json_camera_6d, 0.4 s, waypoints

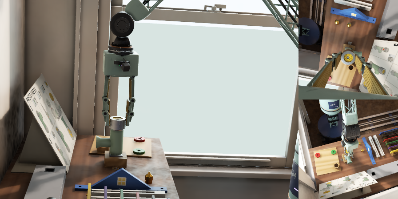R -114 68 1794, -6 97 24, -99 -2 -17, 58. Camera 674, 7 -97 -24
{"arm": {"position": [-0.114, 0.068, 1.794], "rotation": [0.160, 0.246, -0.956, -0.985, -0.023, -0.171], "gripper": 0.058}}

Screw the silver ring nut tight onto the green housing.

{"arm": {"position": [-0.113, 0.068, 1.795], "rotation": [-0.448, 0.185, -0.875, -0.892, -0.161, 0.423], "gripper": 0.048}}
